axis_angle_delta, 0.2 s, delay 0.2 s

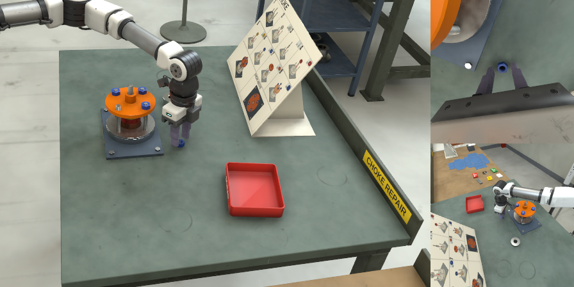R 782 -216 25, 0 0 -100, 87 50 0, 36. Base. Camera 327 -1217 896, 38 68 -62, 90 -42 10

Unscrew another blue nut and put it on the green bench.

position: -0.8 1.5 9.1; rotation: 0.00 0.00 -1.00 35.5; gripper: 3.3
base: 0.0 0.0 0.0
